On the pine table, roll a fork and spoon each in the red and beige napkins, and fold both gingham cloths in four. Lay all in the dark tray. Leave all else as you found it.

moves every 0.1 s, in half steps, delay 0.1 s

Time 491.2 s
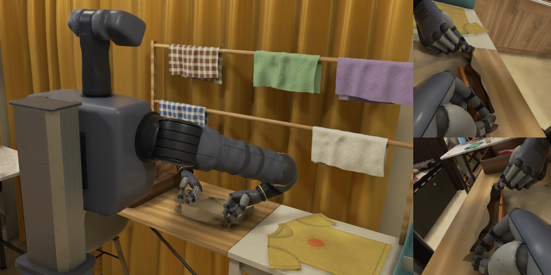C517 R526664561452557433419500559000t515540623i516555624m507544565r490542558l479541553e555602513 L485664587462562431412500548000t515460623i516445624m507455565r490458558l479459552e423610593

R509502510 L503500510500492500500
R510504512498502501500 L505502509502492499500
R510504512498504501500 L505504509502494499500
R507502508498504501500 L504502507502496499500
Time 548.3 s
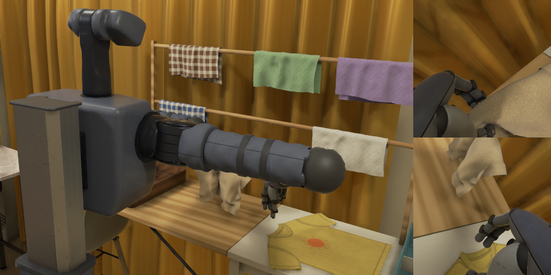C517 R556645539500600500486500599040t515519624i524574625m506574625r490540566l479539560e561574440 L517635598509599511439514422022t515469623i523432625m506432625r490457555l478458551e422586602

L482522476
L482524474500498500500
L482524474
L482524474
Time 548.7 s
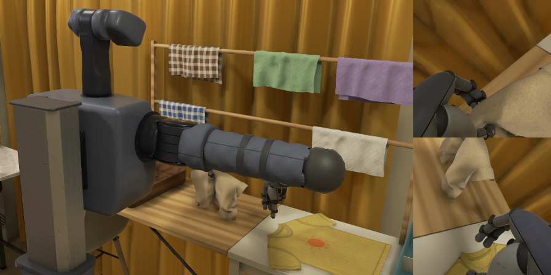C517 R556645539500600500486500599040t515519624i524574625m506574625r490540566l479539560e561574440 L514640592508599511439514422022t515469623i523432625m506432625r490457555l478458551e420589602

L482524474
L482524476498498501500
L484522476e498508499
L484524474499498502500
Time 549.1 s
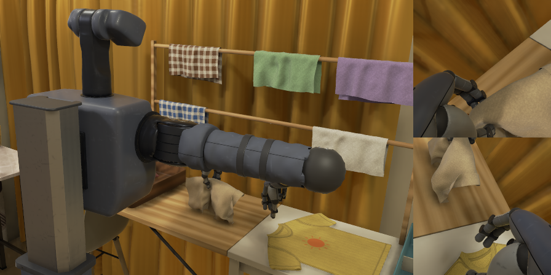C517 R556645539500600500486500599040t515519624i524574625m506574625r490540566l479539560e561574440 L510645587508599510440513421022t515469623i523432625m506432625r490457555l478458551e419593601

L484524474
L482524474498500501500
L482524474497500503500
L482524476
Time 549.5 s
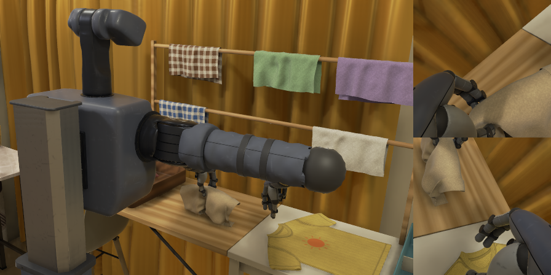C517 R556646539500600500486500599040t515519624i524574625m506574625r490540566l479539560e561574440 L506651581507599509440512421022t515469623i523432625m506432625r490457555l478458551e419596600

L484522476496500501500
L484520476495500504500
L482520476495500504500
L485520477495500504500e501510496
